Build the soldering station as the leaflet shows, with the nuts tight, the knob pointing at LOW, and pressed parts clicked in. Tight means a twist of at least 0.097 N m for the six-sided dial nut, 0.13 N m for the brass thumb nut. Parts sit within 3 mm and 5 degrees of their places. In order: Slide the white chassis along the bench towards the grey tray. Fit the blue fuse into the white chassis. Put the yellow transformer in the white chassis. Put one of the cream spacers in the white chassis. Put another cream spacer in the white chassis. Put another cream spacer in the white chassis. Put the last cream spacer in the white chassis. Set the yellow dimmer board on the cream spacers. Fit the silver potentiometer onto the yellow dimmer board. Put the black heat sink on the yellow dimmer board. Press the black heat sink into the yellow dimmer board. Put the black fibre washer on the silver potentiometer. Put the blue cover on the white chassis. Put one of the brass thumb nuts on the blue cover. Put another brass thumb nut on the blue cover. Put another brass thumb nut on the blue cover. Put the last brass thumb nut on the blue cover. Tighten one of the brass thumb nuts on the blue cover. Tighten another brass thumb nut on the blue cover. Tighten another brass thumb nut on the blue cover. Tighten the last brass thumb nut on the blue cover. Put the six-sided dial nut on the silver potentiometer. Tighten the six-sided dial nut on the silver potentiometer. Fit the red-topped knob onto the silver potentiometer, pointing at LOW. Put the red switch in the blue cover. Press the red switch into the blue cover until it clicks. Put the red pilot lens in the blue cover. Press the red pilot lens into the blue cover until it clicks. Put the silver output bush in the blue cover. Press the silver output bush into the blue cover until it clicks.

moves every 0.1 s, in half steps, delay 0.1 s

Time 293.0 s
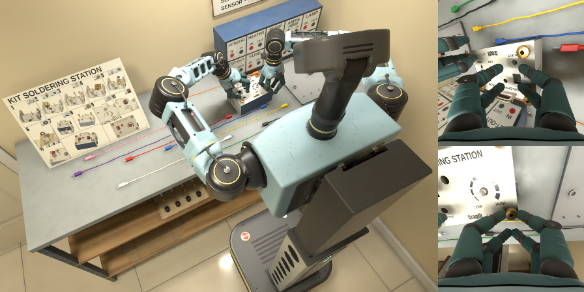C557 R542721458503600492594500535014t519485630i519516631m481508631r481494631e614662444 L511720457547587517418550471024t519519631i519480631m481481631r481520631e458646381

R507498507500428500500t500493500i500506500m500510500r500488500
R511498512500388500500t500496500i500503500
R512500515500364500500t500500501i500499500
R510500518501354498500m500503500e499488502
R506500520501350498500
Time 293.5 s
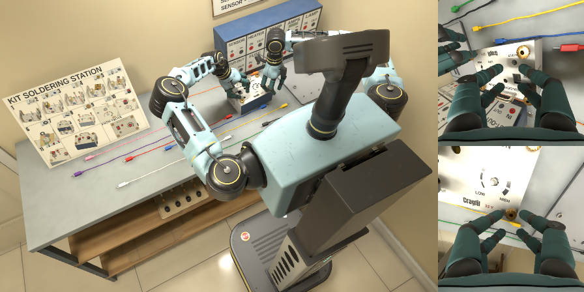C557 R544721460506600495560500580024t519480631i519520631m481518631r481482631e614662444 L511720457547587517418550471024t519519631i519480631m481481631r481520631e458646381

R503500521501350498500
R500500523499348497500
R496502521499348497500e500492500
R490502520499348497500e500490500
R486500519500348500500t500506500i500496501m500495500r500506500e500492500 Lr500516502
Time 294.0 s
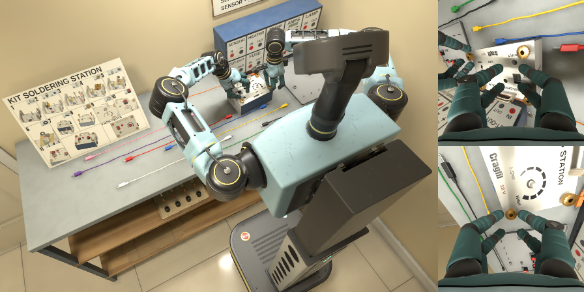C557 R545721464508600503462500592021t519481631i519519631m481519631r481482631e614661444 L511720457547587517418550471024t519519631i519480631m481481631r481520631e458646381

R482502514500348500500e500496500
R480502513500348500500t500506500i500495500m500495500r500506500e503498499 Lr500516503
R479502508500348500500t500501500i500494500m500495500r500506500e503498499
R478502505500352500500i500499500m500495500r500506500e500498500
R480500502501372498500t500500499m500495500r500506500e500498500
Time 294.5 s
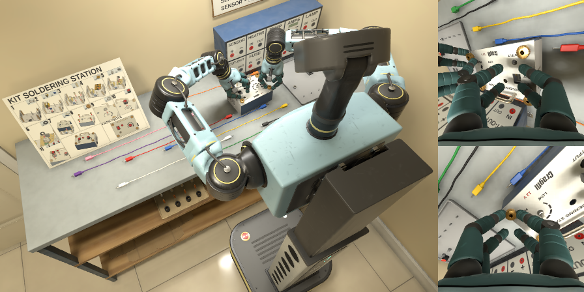C557 R541721467501600508401500514014t519485632i519515632m481512631r481489631e614659444 L511720457547587517418550471024t519519631i519480631m481481631r481520631e458646381

R484502499503402499500m500495500r500506500e500500500
R491502499500456500500i500499499m500495500e500500500 Lt500519502
R500502500500514500500t500503499i500495498m500498499r500502499e500500500
R509502501500572500500t500507498i500490497m500494497r500507496
R515502502500612500500t500510497i500486495m500489495r500511494
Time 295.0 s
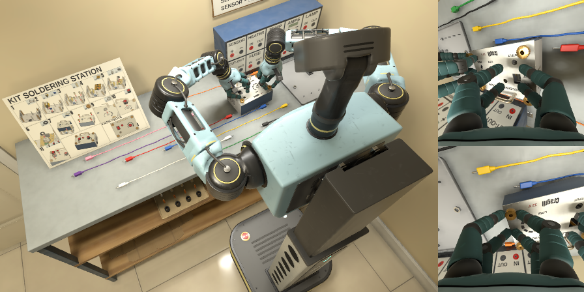C557 R540721467498600508404500474015t519485631i519515631m481508631r481494632e614659444 L511720457547587517418550471024t519520631i519480631m481481631r481520631e458646381

R517502499500636500500t500510496i500485494m500488494r500513493e500504500
R519502496500646500500r500512494e500502500
R518500490500650500500e497502501
R516500486500650500500e497502501 Lt500519503
R512500484500652500500e497502501
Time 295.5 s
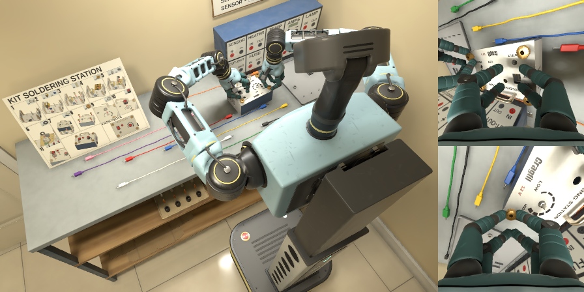C557 R543721466505600507421500561011t519486631i519514631m481507631r481495631e614660444 L511720457547587517418550471024t519520630i519480631m481481631r481520631e458646381

R507500481500652500500
R504500479500652500500
R499500478500652500500 Lr500516504
R495500478500652500500e501510498 Lt499519504
R492500479500652500500e500504500
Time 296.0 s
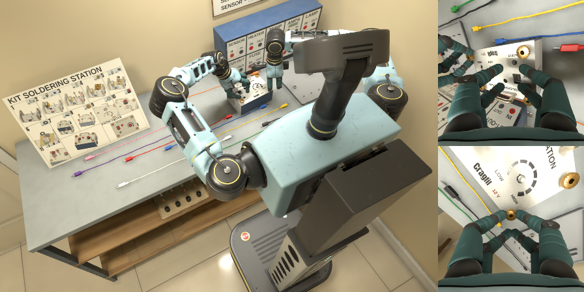C557 R545721462508600499513499599011t519486631i519514631m481507631r481495631e614661444 L511720457547587517418550471024t519520631i519480631m481481631r481520631e458646381

R486502482499652502500
R483502485499648502500t500506498i500489496m500492496r500509496 Lt500518503
R484500488497630501500t500502500i500496499m500497499r500503499
R486500492498600499500t500499500i500501500m500501500r500499500
R492498497498544499500t500497500i500503500m500503500r500497500
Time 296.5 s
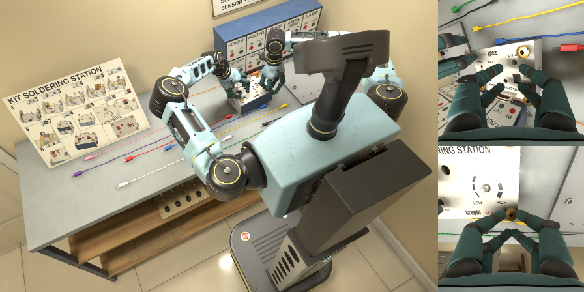C557 R543721459504600492589500545013t518486631i519515632m481507631r481495631e614663444 L511720457547587517418550471024t519520631i519480631m481481631r481519631e458646381

R502498501500486500500t500495500i500505500m500505500r500495500 Lr500516503
R507498507500428500500t500494500i500506499m500509500r500488500e500492500
R513500510500388500500t500498500i500502499m500509500e499486502
R512500515501364498500
R510502518501354498500
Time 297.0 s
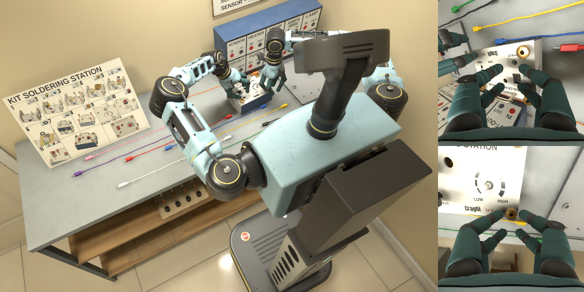C557 R544721459506600494575500567024t518480631i519520631m481517631r481484631e614662444 L511720457547587517418550471024t519520631i519480631m481481631r481519631e458646381

R508500521501350498500i500499500
R503500521500348500500r500499500
R500500523500348500500e500492500
R495500523500348500500e502486501 Lr500516502
R492500521501348498500
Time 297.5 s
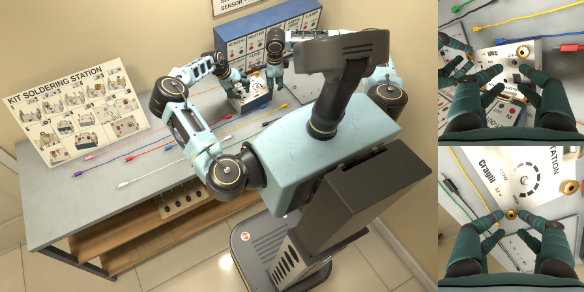C557 R545721463508600502482500598022t518481631i519519631m481519631r481481631e614661444 L511720457547587517418550471024t519520631i519480631m481481631r481520631e458646381

R487502518501348498500t500505500i500496500m500495500r500505500
R482500514501348498500
R478502512500348500500t500505500i500496500r500505500
R479502508500348500500t501500500i500496500m500495500r500505500e500496500
R478502505500352500500i500496500r500505500e500494500
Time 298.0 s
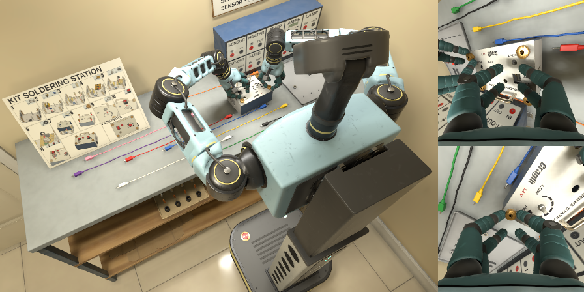C557 R542721467502600508406500534014t519485631i519516631m481514631r481486631e614660444 L511720457547587516418550472024t519520631i519480631m481481631r481520631e458647381

R480500502501372498500i500501500m500495500r500505500e500494500
R484500499501398498500t499500500m500495500r500505500e500496500
R489500498500434500500m500495500r500505500
R494500499500464500500m500495500r500505500
Rt500503499i500497499m500498499r500502499
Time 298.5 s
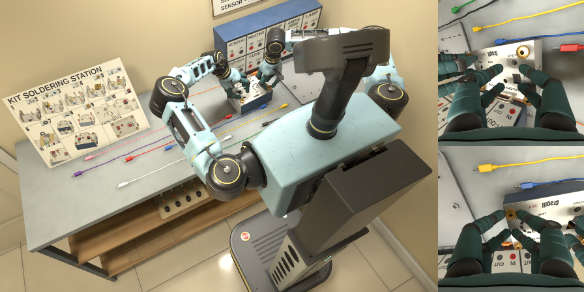C557 R539721467497600508408500462016t518484631i519516631m481508631r481493631e614659444 L511720457547587516418550472024t519520631i519480631m481481631r481520631e458646381

Rt500507498i500491498m500494497r500507497
Rt500506500i500495501m500497500r500503500
Rt500502499i500498499m500496499r500504498 Lt500518502
R497502501500504500500t500505498i500493497m500492497r500509496
R500502500500524500500t500508496i500487494m500487493r500514493
R503502502500550500500m500487493
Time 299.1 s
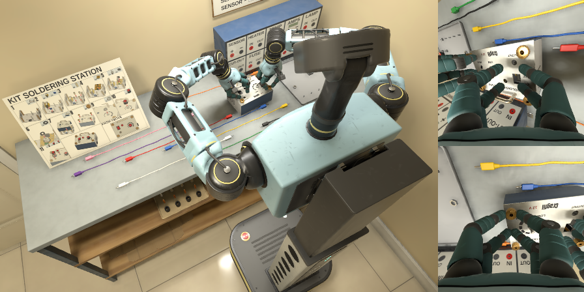C557 R539721467496600508409500458013t518486631i519515631m481507631r481494631e614659444 L511720457547587516418550472024t519520631i519480631m481481631r481519631e458646381

R511502502500586500500t500509496m500486493r500514493
R515502502500616500500t500509497 Lt500518503
R518500497500636500500e497500501 Lr500516503
R518500494500646500500e497498501
R516500489500650500500e497500501
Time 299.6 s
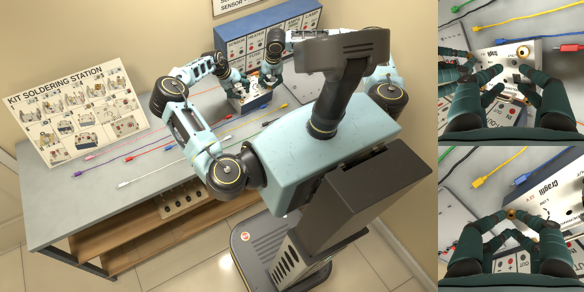C557 R541721467501600508401500514011t518486631i519514631m481506631r481495631e614660444 L511720457547587516418550471024t519520631i519480631m481481631r481520631e458646381

R516502486500652500500e497502501
R511502483500652500500
R507502481500652500500
R504500479500652500500
R499500478498652499500e498510499 Lt500518504r500516504
